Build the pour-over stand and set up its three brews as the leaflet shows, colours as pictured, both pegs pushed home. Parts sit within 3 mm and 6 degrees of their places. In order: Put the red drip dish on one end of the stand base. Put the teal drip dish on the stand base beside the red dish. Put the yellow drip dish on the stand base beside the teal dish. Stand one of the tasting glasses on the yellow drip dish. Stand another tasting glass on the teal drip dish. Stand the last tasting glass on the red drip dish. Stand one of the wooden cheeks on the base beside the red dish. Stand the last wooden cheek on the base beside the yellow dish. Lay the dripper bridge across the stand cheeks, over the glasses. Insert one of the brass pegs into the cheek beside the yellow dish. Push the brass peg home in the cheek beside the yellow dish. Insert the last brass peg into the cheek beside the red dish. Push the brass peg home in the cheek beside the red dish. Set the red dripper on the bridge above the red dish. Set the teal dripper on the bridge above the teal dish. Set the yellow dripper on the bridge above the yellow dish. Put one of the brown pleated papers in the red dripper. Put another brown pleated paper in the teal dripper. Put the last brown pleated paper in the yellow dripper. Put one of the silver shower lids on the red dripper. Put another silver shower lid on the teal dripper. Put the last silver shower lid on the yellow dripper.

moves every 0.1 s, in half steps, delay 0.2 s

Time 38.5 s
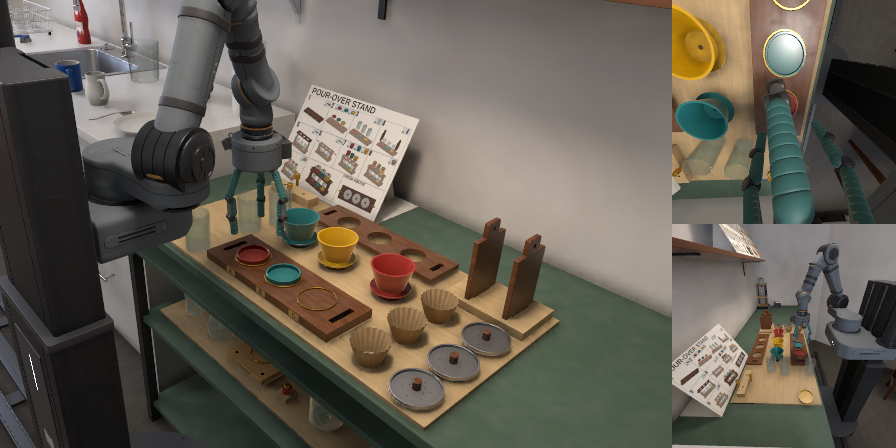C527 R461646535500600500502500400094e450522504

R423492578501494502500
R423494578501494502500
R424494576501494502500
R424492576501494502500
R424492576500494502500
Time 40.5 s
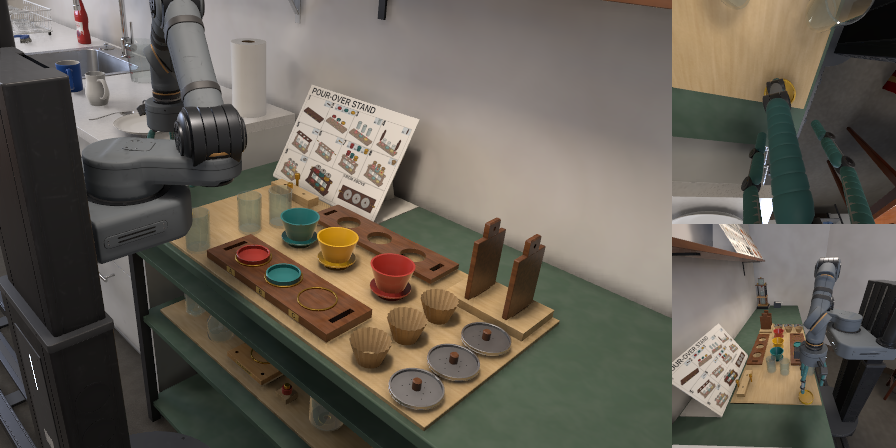C527 R404647591500600500515500401094e424538548

R504534501
R508568502
R508588502
R504586501500500500473
R500572500
R498554500
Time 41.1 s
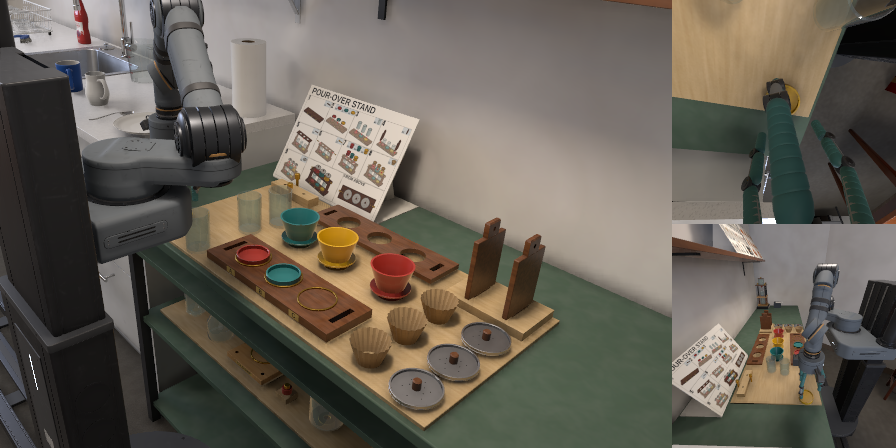C527 R405657591500600500515500401094e422545553

R500530500
R500510500
hold
hold
R500466500500500500494
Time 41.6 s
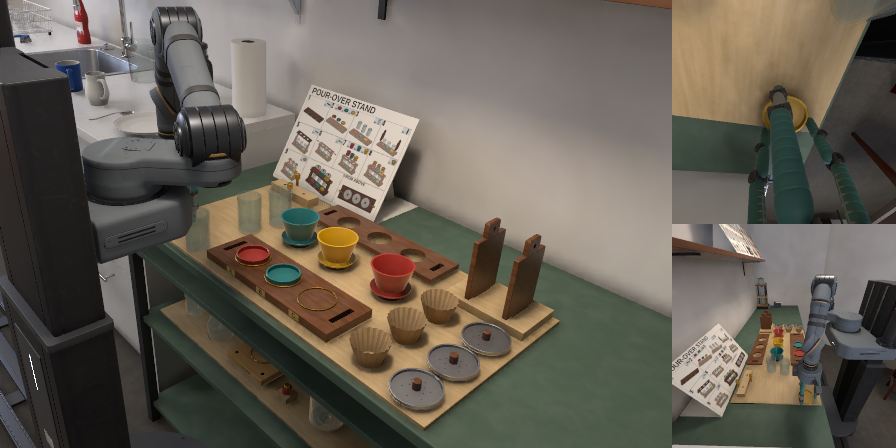C527 R405671592500600500515500401072e421553557

R502430500
R505404495
R511396488
R525402473
R544416455
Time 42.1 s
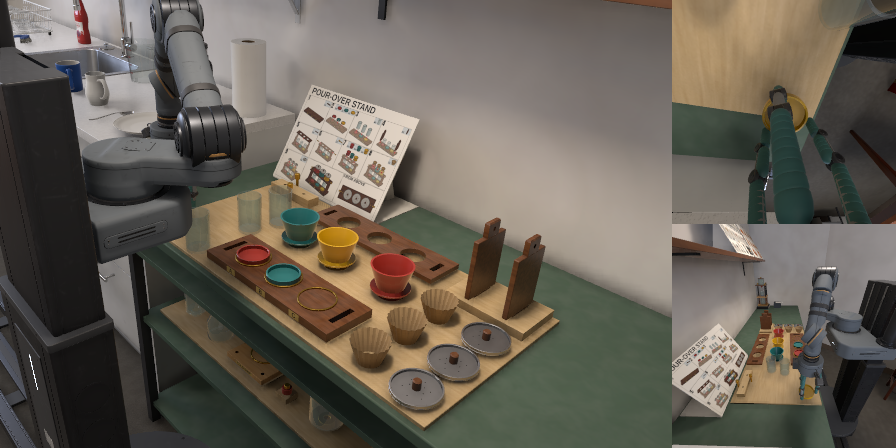C527 R405659591500600501515501401072e423544552

R558442438
R571466427
R577486420
R578498418
R578504418
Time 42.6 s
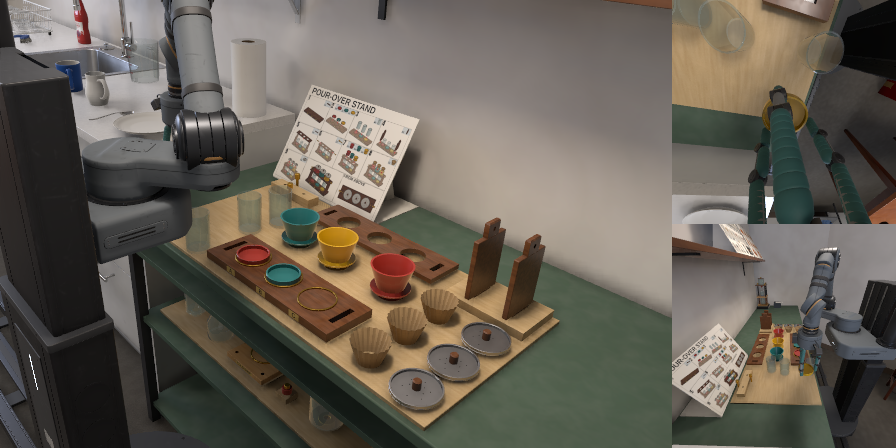C527 R416640581499600501515501401072e433529535

R577504420e528486437
R577504420
R578502418
R577504420
R577504420
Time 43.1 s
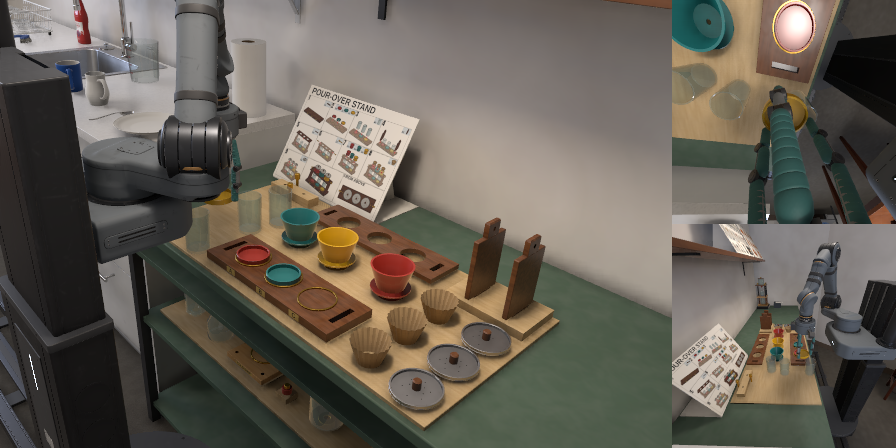C527 R437640560499600501515501401072e442523517

R577504420
R577504420
R577504420
R579504420
R579504420
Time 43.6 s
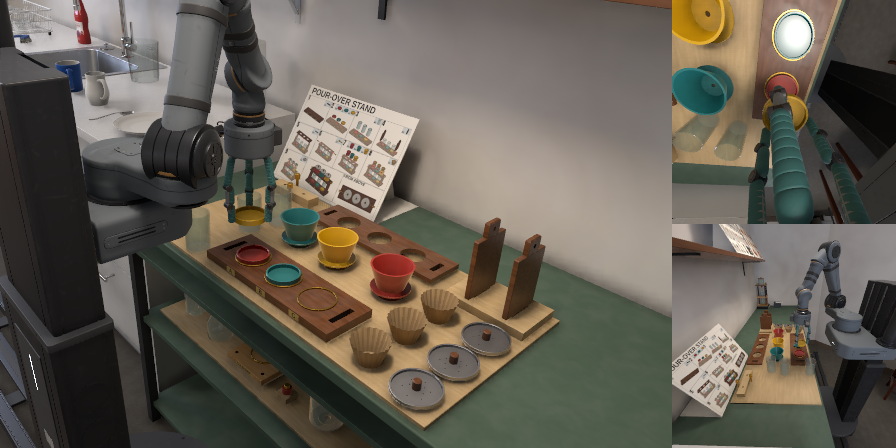C527 R460641536499600501515501401072e449520503

R579504420
R579504420
R577506420
R577510420
R574520425e539524466
